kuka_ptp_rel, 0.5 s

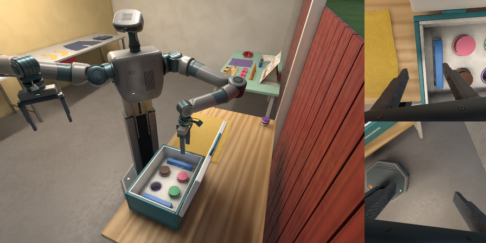R joints 29 107 -8 129 -64 97 -145, 330 -482 456, 0 0 -100, 0 -100 0, 128. L joints 81 33 -96 123 -103 85 -44, 471 107 178, 1 0 -100, 69 -72 1, 76. Torso joints 821. Base. Camera 1242 -291 974, -73 36 -58, 45 89 -1

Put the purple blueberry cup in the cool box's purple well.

R: PTP_REL {A1 0.03, A2 -0.07, A3 -0.08, A4 -0.12, A5 -0.07, A6 0.05, A7 -0.10}
L: PTP_REL {A1 0.10, A2 17.72, A3 -1.87, A4 5.19, A5 -1.47, A6 -3.14, A7 -8.27}
